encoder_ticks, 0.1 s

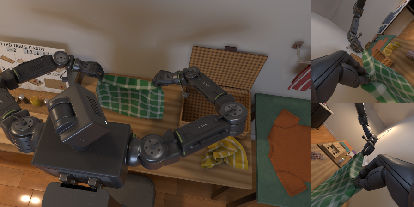R joints 88 63 -111 98 -21 45 77, 474 -168 359, 12 44 -89, -5 90 44, 0, tips 14 32 105, 17 42 106, 7 41 106, -10 38 102, -23 40 92. L joints 69 57 -85 102 138 -41 -84, 473 104 360, 12 -44 -89, 6 90 -44, 0, tips 10 -32 105, 17 -40 105, 2 -41 106, -11 -38 102, -24 -40 92. Torso joints 924. Base. Camera -160 -248 1420, 45 6 -89, 14 -99 1
3051,2760,787,3168,1813,2556,2919,0,14,32,105,17,42,106,7,41,106,-10,38,102,-23,40,92,2831,2702,1076,3212,3613,1580,1093,0,10,-32,105,17,-40,105,2,-41,106,-11,-38,102,-24,-40,92,924,0,0,2048

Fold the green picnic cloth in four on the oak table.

3077,2791,788,3206,1818,2577,2958,0,16,61,90,16,27,99,4,33,101,-10,38,102,-23,40,92,2841,2729,1089,3253,3632,1565,1127,0,16,-60,91,16,-26,99,4,-33,102,-11,-38,102,-23,-41,92,924,0,0,2048
